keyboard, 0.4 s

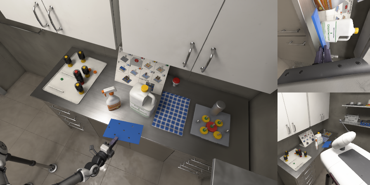R -116 1018 282, 50 29 81, 2 -95 32, 4. Base. Camera 1124, 2 85 53, 100 -3 0

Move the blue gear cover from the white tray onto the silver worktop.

> d30 f52 w29 i11 e5 l1 x4
